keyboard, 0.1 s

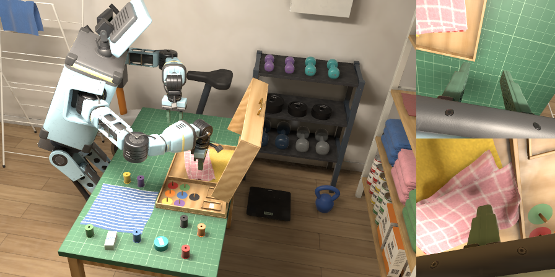R 20 1218 1514, 1 100 1, -18 1 -98, 0. L -111 1116 1738, 1 100 1, -98 1 17, 46. Base. Camera 1280, 3 57 82, 100 -4 0

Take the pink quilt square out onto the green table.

R> a1 s8 z9
